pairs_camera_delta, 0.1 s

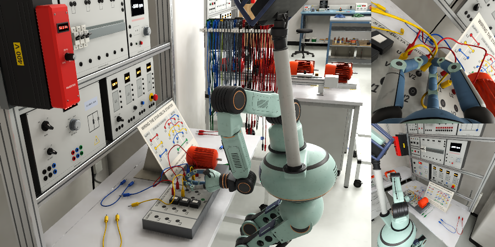R 8 237 1584, -92 3 40, 33 -49 80, 5, tips 0 -21 146, 5 1 147, -6 3 147. Base. Camera 881, -3 -93 -36

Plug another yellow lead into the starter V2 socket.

position x=+0 y=+2 z=+0 grip=+5 thumb thumb_x=+0 thumb_y=+10 thumb_z=-4 index index_x=-19 index_y=-9 index_z=-12 middle middle_x=+18 middle_y=-10 middle_z=-12
